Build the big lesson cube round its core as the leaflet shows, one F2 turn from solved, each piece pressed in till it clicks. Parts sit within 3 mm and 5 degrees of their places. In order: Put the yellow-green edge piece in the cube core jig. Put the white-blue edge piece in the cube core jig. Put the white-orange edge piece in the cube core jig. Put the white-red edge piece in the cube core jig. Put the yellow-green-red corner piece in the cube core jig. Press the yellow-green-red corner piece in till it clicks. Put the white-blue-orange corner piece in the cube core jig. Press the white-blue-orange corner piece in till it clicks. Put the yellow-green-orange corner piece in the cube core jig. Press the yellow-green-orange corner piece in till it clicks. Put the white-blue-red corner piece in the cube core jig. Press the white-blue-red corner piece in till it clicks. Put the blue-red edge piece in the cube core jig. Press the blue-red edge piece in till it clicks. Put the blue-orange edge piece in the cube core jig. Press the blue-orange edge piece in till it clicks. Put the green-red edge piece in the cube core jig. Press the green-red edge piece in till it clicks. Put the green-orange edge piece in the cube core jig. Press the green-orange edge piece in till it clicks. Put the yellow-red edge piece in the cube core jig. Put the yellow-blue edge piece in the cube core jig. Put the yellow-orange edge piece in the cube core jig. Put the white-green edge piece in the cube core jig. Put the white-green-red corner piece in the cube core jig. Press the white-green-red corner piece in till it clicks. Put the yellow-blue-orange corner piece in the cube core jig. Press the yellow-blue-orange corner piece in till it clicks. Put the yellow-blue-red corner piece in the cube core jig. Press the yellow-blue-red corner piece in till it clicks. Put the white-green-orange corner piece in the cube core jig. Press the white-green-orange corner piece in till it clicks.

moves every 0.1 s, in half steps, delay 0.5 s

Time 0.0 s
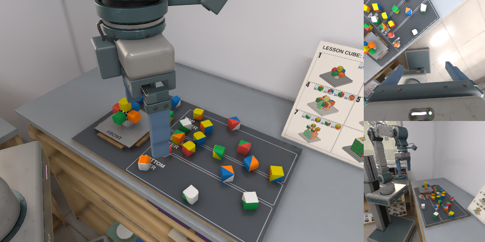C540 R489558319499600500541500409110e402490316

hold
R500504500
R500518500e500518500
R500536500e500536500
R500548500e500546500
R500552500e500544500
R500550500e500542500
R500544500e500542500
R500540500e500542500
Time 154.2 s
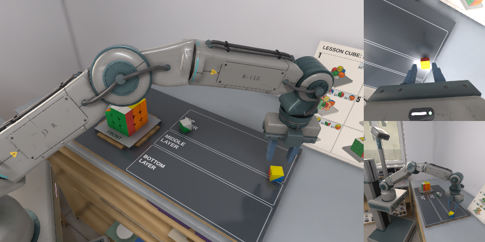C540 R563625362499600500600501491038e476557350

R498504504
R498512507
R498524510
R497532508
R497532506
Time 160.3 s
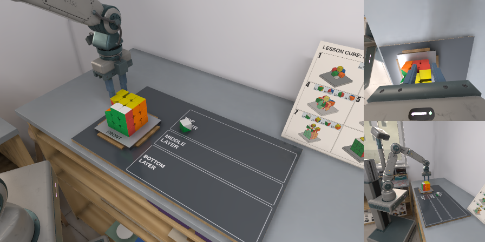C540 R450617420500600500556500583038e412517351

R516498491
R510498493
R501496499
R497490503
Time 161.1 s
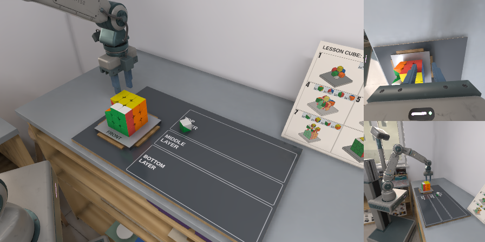C540 R453616425500600500556500583039e414519356

R523510484
R509514495
R501516499
R499518499
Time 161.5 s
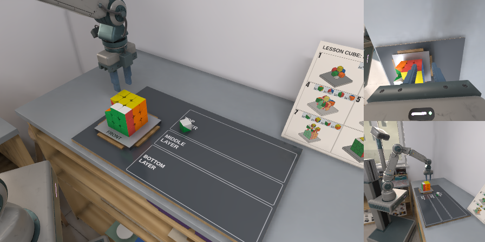C540 R453612425500600500556500583038e414519354

R501520499
hold
hold
R503496497500504500500
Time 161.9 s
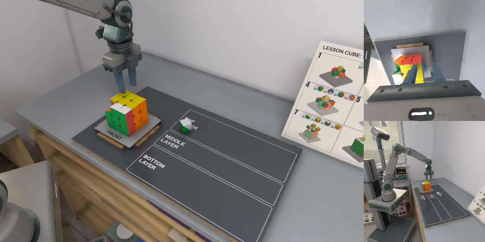C540 R457613422500600500556500583038e415518353

R514480495500510500500
R553474483501520499500
R591486472501530499500
R620506464500534500500e538516522
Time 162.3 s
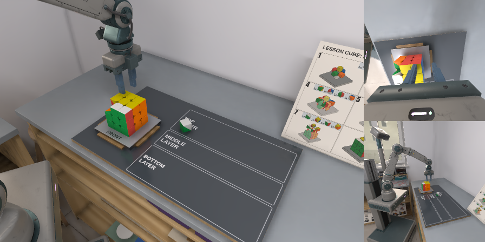C540 R457613422500600500556500583038e415519354

R626520461500536500500
R624536460500536500500
R619550463501536499500
R589560472501532499500
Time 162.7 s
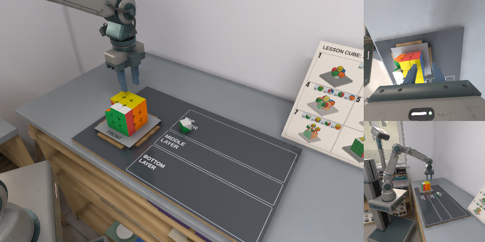C540 R462610421500600500562500578038e416519353

R553558483501526499500
R523536492499514499500
hold
R500500500
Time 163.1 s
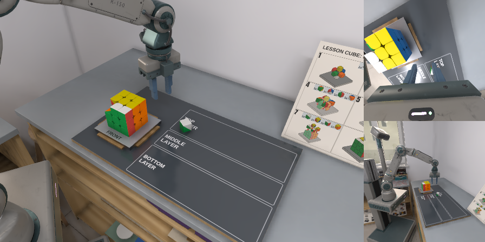C540 R488614413499600500581501559038e426524359

hold
R499504501
R497522503
R497540506500502500500
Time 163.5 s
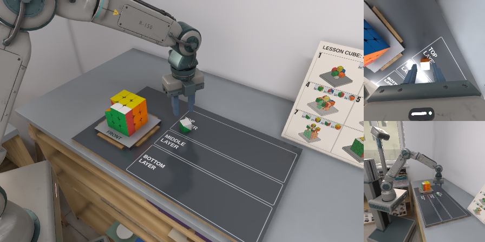C540 R501625409500600500590500543038e435530363

R500542506
R500532503
R500520500
R499514499
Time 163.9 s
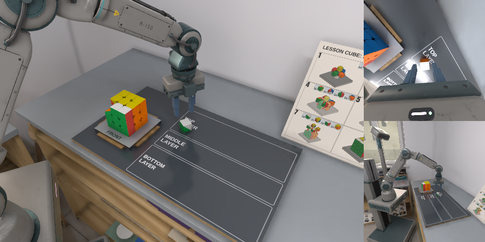C540 R501625409500600500590500543038e435530364

hold
hold
hold
R500500500500500500461
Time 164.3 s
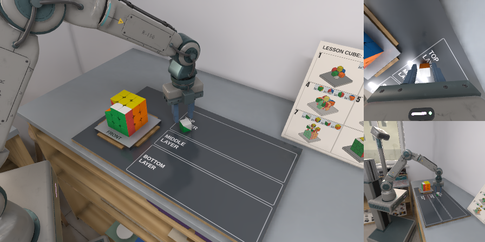C540 R501633410500600500591500542038e437532366

hold
hold
hold
hold
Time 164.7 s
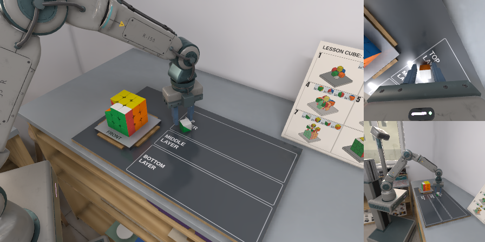C540 R501635410500600500591500542038e437533367

hold
R500472500e490492495
R497440500500496500500e481480485
R479410498500488500500e468466469
R456400497500480500500e456456456
R426410498501476501500e442452447
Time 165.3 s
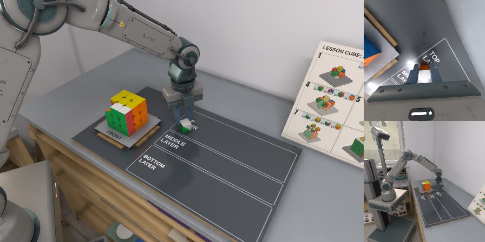C540 R501635410500600500591500542028e437533367

R403430496501476501500e437452444
R387452497499476501500
R378466496499476501500
R377482495499476501500
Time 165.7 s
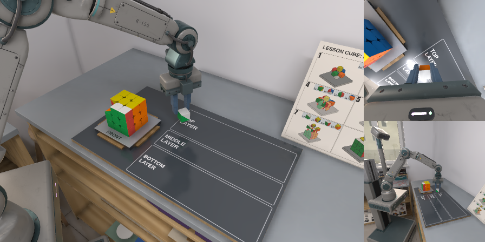C540 R498621409500600500588500548028e433529363

R374492495500476500500
R376500496500476500500
R378506496499476501500
R404512500499476501500
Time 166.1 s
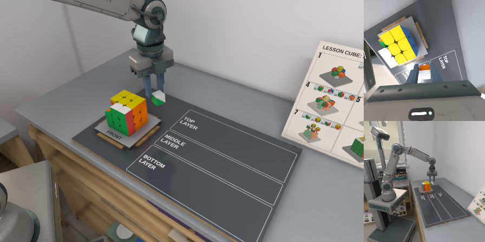C540 R477607409500600500578500563028e420519351

R433514502500478503500
R467510500500486503500
R489502500
hold
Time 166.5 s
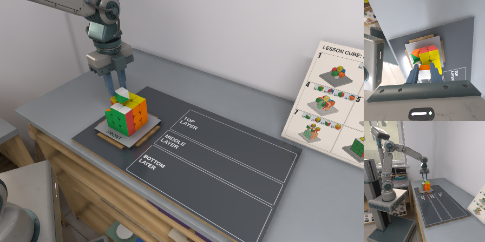C540 R450606407501600500565499576028e410513339

hold
R511516500
R518532502501498499500
R518538502
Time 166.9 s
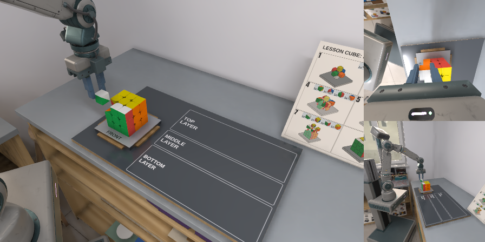C540 R438608407500600500555500583028e406512335

R511530503
R507522502
R504514502500500500510
R503506500500500500500
